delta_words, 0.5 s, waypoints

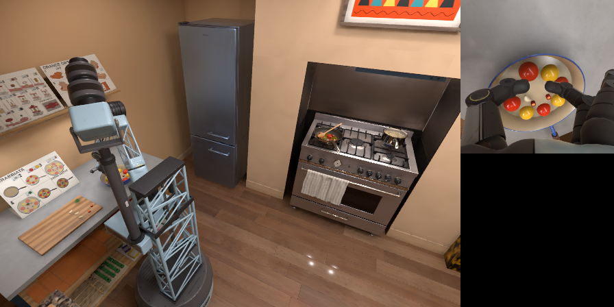R -971 1222 1420, -15 97 17, -68 -23 70, 27, tips 0 -26 157, 30 125 157, 0 24 160, -30 122 159. Base. Camera 1288, 0 57 82, 100 0 0

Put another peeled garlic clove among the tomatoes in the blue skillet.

R left 30 up 9 near 107 tipnear 1 ccw 58 tipright 2 open 1t500500500i500500500m500500500r500502498
